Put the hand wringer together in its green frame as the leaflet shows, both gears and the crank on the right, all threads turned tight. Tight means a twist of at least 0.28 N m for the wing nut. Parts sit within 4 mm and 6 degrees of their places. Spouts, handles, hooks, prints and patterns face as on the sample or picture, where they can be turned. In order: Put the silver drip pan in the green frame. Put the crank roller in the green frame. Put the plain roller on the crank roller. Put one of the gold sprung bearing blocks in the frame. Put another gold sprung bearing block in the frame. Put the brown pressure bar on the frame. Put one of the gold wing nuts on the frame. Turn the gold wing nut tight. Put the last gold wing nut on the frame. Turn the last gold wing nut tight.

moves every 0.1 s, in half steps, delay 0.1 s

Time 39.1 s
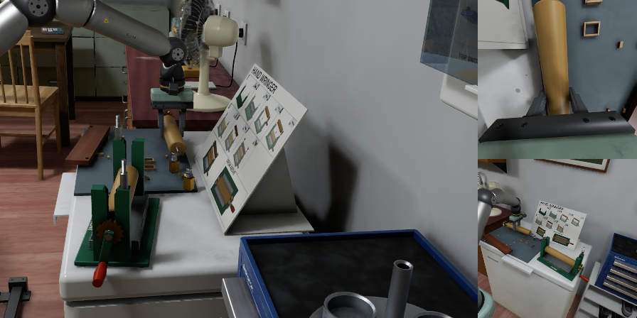C521 R461636633500600500403500475044e386549593

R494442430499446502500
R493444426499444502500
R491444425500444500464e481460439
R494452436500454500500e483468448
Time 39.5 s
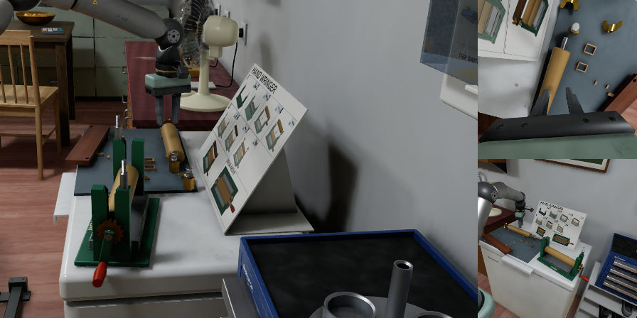C521 R460622617500600500421500438033e381539582

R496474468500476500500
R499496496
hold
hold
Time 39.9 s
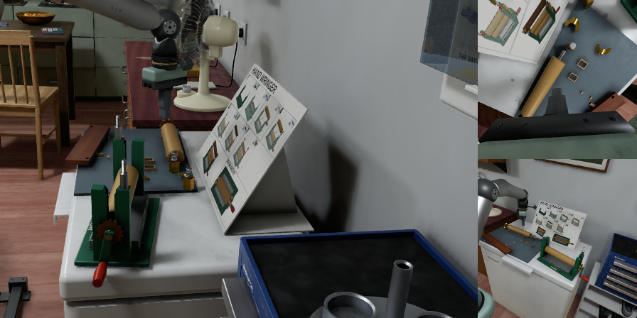C521 R459618611501600500432501426000e379534575

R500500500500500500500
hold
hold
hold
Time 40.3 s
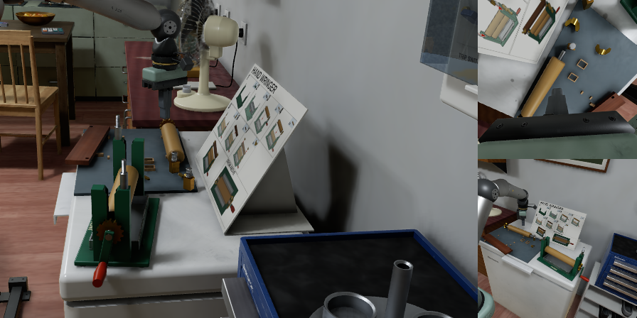C521 R459618611501600500432501426000e379535575

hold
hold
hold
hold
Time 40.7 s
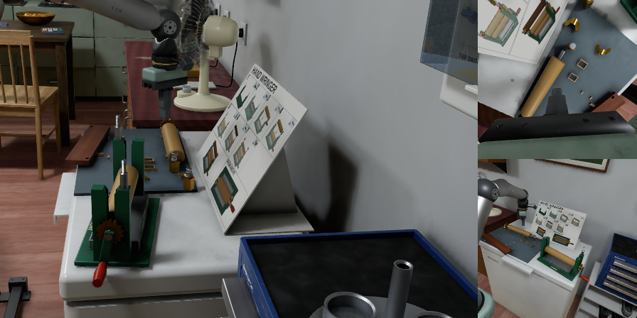C521 R459618611501600500432501426000e379535575

R501500504500504500519
R503506526500520500500
R506512549500540500535
R507518568500556500500
